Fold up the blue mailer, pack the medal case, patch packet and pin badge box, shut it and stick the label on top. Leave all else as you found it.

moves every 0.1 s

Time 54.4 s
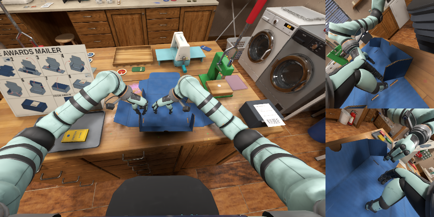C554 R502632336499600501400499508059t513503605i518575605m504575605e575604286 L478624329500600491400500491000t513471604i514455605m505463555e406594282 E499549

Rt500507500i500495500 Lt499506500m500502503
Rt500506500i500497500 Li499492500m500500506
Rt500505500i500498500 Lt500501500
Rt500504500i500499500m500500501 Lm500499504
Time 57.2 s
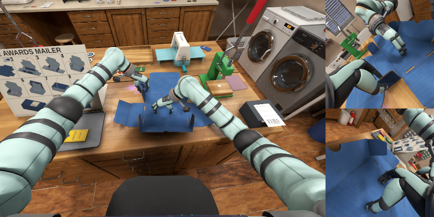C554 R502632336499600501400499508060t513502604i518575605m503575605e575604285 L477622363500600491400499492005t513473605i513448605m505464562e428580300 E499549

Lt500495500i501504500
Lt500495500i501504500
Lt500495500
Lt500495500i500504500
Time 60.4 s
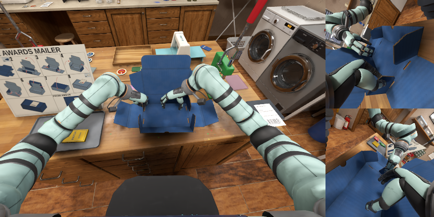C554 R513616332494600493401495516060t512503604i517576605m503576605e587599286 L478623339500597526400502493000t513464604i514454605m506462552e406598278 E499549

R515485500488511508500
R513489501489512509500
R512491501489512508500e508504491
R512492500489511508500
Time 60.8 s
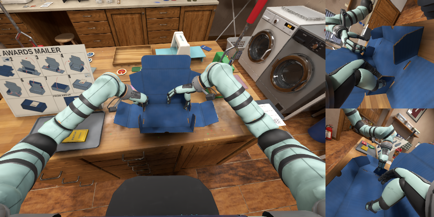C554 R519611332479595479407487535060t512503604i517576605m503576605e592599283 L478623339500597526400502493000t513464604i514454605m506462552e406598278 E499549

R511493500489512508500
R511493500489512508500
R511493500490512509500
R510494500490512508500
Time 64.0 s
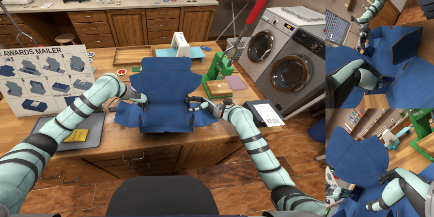C554 R532614335401513495499527596058t512503604i517576605m506572605e598618245 L478624340500597526400502493000t514465604i514455605m506462552e407598279 E499549

Rm495505499
Rm495506499 Lt504491497i501508497
Rm495507500 Lt500499500i500501500
Rm494508500 Lt500501500i500499500
Rm495509500 Lt500501500i500498500
Lt501502499i500498499
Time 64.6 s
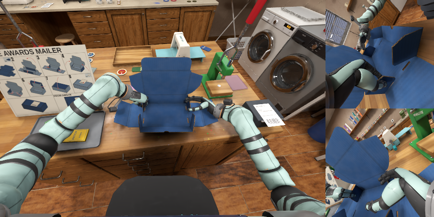C554 R532614335401513496499527596059t512503604i517576605m506573605e598618246 L478624340500597526400502493000t513467605i514453606m506462552e407598279 E499549

Rm494509500 Lt501502500i500498500
Rm494510500 Lt500509500i499492500m500500502
Rm493510500 Li499493500m500501506
Lm500500505
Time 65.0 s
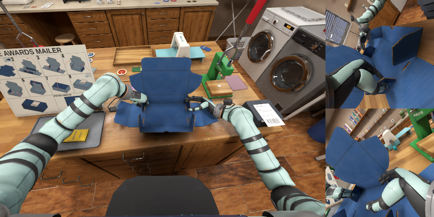C554 R532614335401514496499527596059t512503604i517576605m505574606e598618246 L478624340500597526400502493007t513474605i513446605m506463556e407598279 E499549

Rm493510499 Lm500502505
Rm492510499 Lm500501504
hold
Rm492510498 L500498494
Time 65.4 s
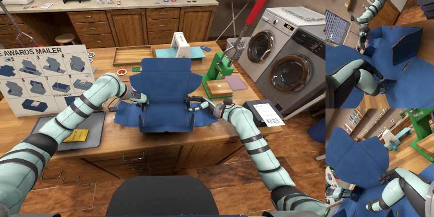C554 R532614335401514496499527596059t512503604i517576605m504574606e598618246 L478624340500597526400502493009t513476605i513445605m506464560e407598279 E499549

Rm492510498 L499495479499500500500m500500502
L498492468497500500500m500499501
L499490466494500500500m500499501
Rm492512498 L499489466491500500500
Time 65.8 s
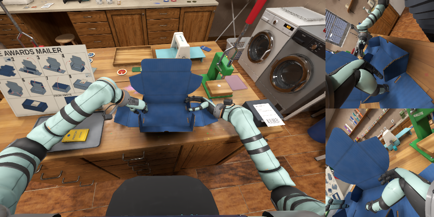C554 R532614335401514496499527596059t512503604i517576605m503574605e598618246 L477620326500598521400501492009t513476605i513445605m506464562e401597275 E499549

L499490467489500500500
L500492474490500500500e492494498
Rm493512499 L500495487
Rm493513499
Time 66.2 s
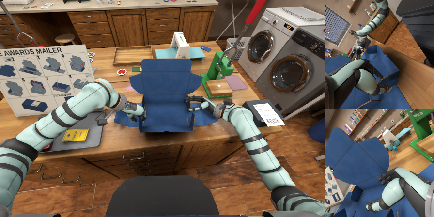C554 R532614335401514496499526596059t512503604i517576605m503574605e598618246 L477617317500599511400501492010t513476605i513445605m506463562e397594274 E499549

Rm494513499
hold
hold
hold
L501500503
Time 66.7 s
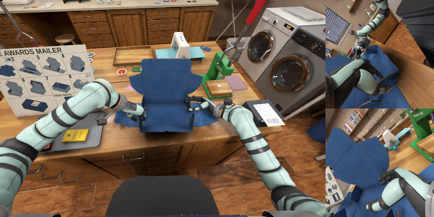C554 R532614335401514496500526596060t512503604i517576605m503575605e598618246 L477617317500599510400501492010t513476605i513445605m506463562e397594274 E499549

Rm494513498
hold
hold
Lt500499500
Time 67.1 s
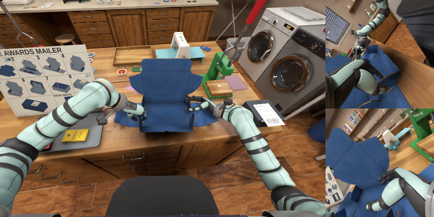C554 R532614335401514496500526596060t512503604i517576605m503576605e598618246 L477618317500599510400501492010t513476605i513445605m506463562e397594274 E499549

Lt500495500i500504500
Rm494511499
Lt500495500i500504500
Rm494510499 Lt499495500i500504500
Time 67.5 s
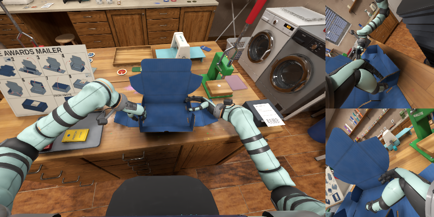C554 R532614335401514496500526596061t512503604i517576605m504577606e598618246 L477618317500599510400501492003t513472605i513448605m506463562e397594274 E499549

Lt499496500i500504500
Lt499495500i500504500
Rm494509498 Lt500495500i500505500
Rm494508498 Lt500495500i500505500
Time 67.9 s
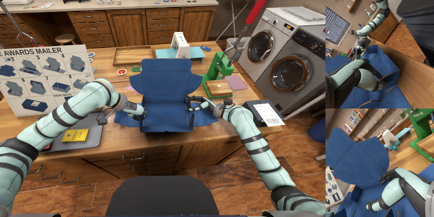C554 R532614335401514496500526596061t512503604i517576605m504577606e598618246 L477618317500599510400501492000t512467605i513453606m506463562e397594274 E499549

Lt500499500
Rm494508499 Lt501494498i501505498
Lt501488495i502511495m500500498
Lt502482492i503515492m500500497
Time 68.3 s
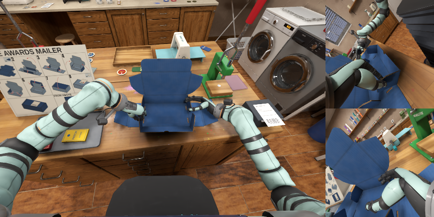C554 R532614335401514496499527596060t512503604i517576605m504576605e598618246 L477618317500599510400501492000t513466605i514454605m506463562e397594274 E499549

L501501506497500500500i503515493
L503503513494499500500i503516493m500500497
L503506519493499500500m500500497
L502509522492500500500
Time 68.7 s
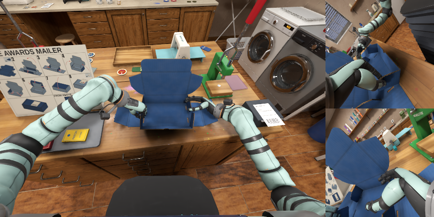C554 R532614335401514496500527596060t512503604i517576605m504576605e598618246 L478619322500600503400500491000t512464604i514455605m506463558e400593278 E499549

L501512522491500500500
L500515520491500500500m500500497
R500506502502499500500 L500512513494500500500
R500508501509499501500m494508500
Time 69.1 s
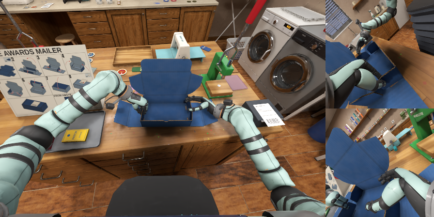C554 R532614335401514496499524597060t512503604i517576605m504576605e597619245 L478623329500600491400500492000t512465604i514455605m506463555e405592283 E499549

R500509499513500501500
R501509499514500500500 L500502501t503484494m500499498
R500508499513499500500m494506499
R500508499513499501500m494504499
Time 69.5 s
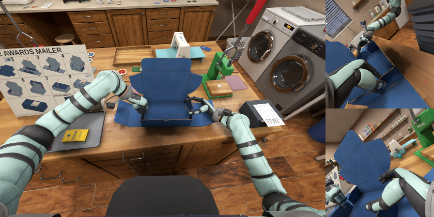C554 R532617334401514499499501600062t512503604i517576605m503580606e591623241 L479623329500600491400500492000t512465604i514455605m506462553e405592283 E499549

R500506500509499501500m494502499
R500504500m495500499
R500503500499500500500m495498499
Rm496497500
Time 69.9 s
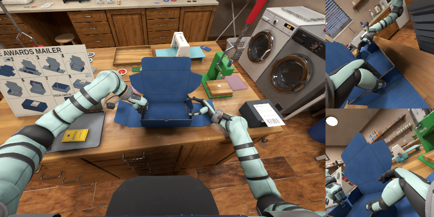C554 R532618334401514500499491600063t513503604i517576605m503581605e587624239 L479624329500600491400500491000t512465604i514455605m506462552e405592283 E499549

Rm496497500
Rm496497500 Lt502492497i501508497
Rm496497500 Lt500500499i500501500
Lt500501500i500499500
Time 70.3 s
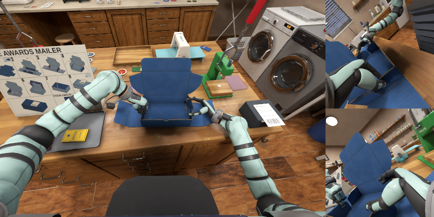C554 R532618334401514500499491600061t513503604i517576605m503577605e587624239 L479624329500600491400500491000t512466604i514455605m506462552e405592283 E499549

Lt500501500i500498500
Rm497499500 Lt500502500i500498500
Lt500502500i500497500
Rt498501500 Lt500509500i499492500m500501504
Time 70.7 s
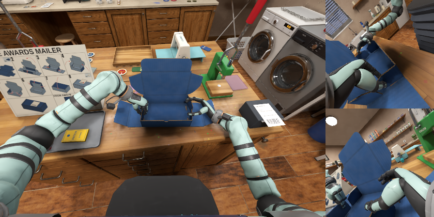C554 R532618334401514500499491600061t514502604i517576605m503575605e587624239 L479624329500600491400499492000t512468604i514452605m506462552e405593282 E499549

Rt497501500 Lt501507500i499494500
Rt497502500 Lm500501507
Rt496502500 Lm500500504
L498487500m500499503
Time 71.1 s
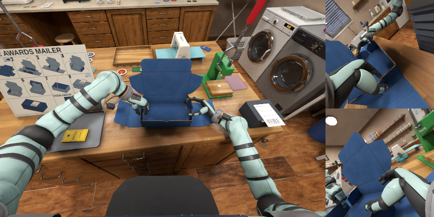C554 R532618334401514500499491600061t514502604i517576605m503575605e587624239 L479624329500600491400499492007t512475604i513446605m506464559e405593282 E499549

L494466500m500500502
L484456500e485476505
Rt496503500m498501500 L470460500m499500502e478477498
Rt495503501m498501501 L471472499
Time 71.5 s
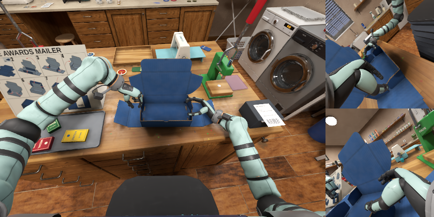C554 R532618334401514500499492600061t514502604i517576605m503575605e587624239 L471608329500600491400499492008t513475604i513446605m506463561e398583283 E499549

L485487499m500500502
hold
Lm500500501
hold
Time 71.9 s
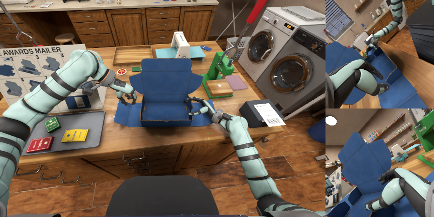C554 R532618334401514500499492600060t513503605i517576605m504576606e588624239 L467605328500600491400500492008t513475604i513446605m505463562e396581283 E499549

Rt495502499
Rm497501499
L500499499
hold
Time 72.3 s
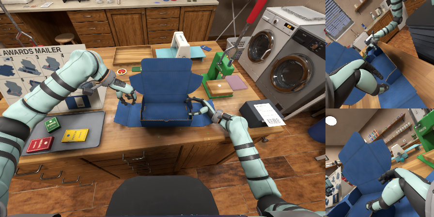C554 R532617334401514500499492600059t513504605i517576605m504576605e588624239 L467605328500600491400499492008t513475604i513446605m505463562e396581282 E499549

Rt496501499 L500499499
Rm497500500
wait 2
Rt496500500
Lt500501500i500498500
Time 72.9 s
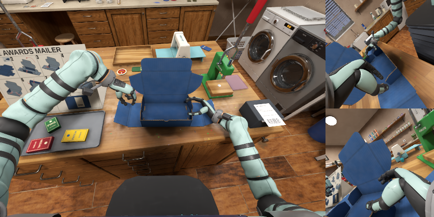C554 R532617334401514500499492600059t513504604i517576605m504576605e588624239 L467605328500600491400499492008t513475604i513446605m505463562e396581282 E499549

Rt496499500 Lt500508502i500490502m500500509
Lt500521502i501480502m499488529
Lt500529500i503472500m498463540
Lt500528497i502475497m497451532
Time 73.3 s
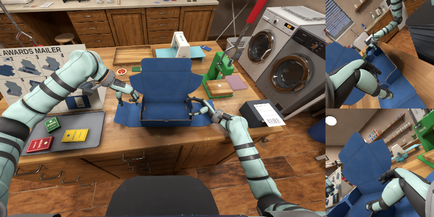C554 R532617334401514500499492600060t513503604i517576605m504576605e588624239 L467605328500600491400499492051t513497606i514422607m504445598e396581282 E499549

Rm497500500 Li504483496m500463515
Lm500479502
Lm501489500
Lm500493500
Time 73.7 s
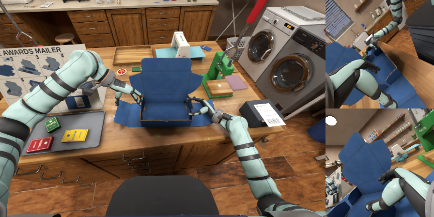C554 R532617334401514500499492600060t513503604i517576605m504576605e588624239 L467605328500600491400499492081t512510603i517414605m503412605e396581282 E499549

hold
hold
L494502500498493498500t500493501i500502500m500503500
L488504500496486497500t500487501i500507500m500509500
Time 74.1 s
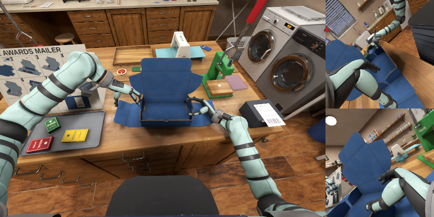C554 R532617333401514500499492600060t513503604i517576605m504576605e587624239 L465606328503599489401501484080t513507604i517416606m503412605e394581281 E499549

L486505500495484496500t500485501i500510500m500512500
L485505501495484496500t500488500m500512500
L486505501495484496500t500488500i500508499m500512500
L486505500495484496500t500494500i500510500m500512500
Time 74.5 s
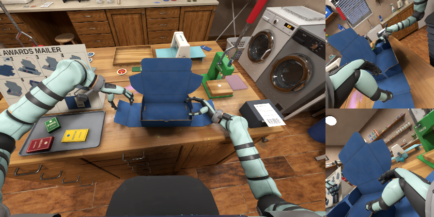C554 R532617334401514500499492600060t513503604i517576605m504576605e588624239 L459608328513598483408505460052t513491605i517427605m503427605e389583274 E499549

L486505500495484496500t500493500i500510500m500510500
L486505500495484497500t500493500i500501500m500500499
L486505500495485496500t500499500i500501500m500502500
L487505501495485496500t500499500i500503500m500502500e493506483
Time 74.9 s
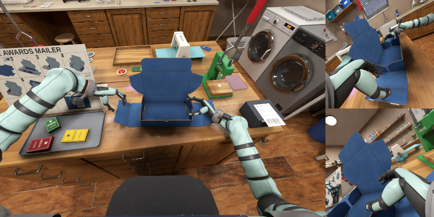C554 R532617334401514500499492600060t513503604i517576605m504576605e588624239 L453611328523595480421506439041t513486605i517433606m503432605e384584266 E499549

L487505501495484496500t501494499i500508499m500505500
L486505500495484497500t500501500i500501500m500501500
L486505499495484497500t500501500i500499500m500501500
L486505500496484496500
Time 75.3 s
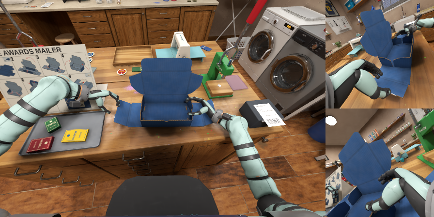C554 R532618334401514500499492600060t513503604i517576605m504576605e588624239 L447614329534592479439505421038t513486604i517436605m503435605e381585259 E499549

L486505500496485496500t500501500
L487506499495485496500
L487510499495484497500
L488515500495485497500
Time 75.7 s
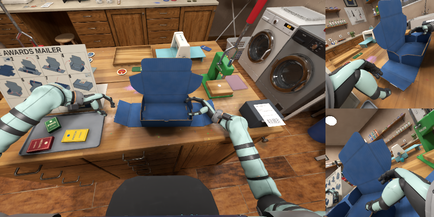C554 R532618334401514500499492600060t513503604i517576605m504576605e588624239 L441618328544588482460501408038t513486604i517435605m503436605e378585252 E499549

L493528500497490498500
L499538500499494499500
L507528500e511520496
L515513500e510514502
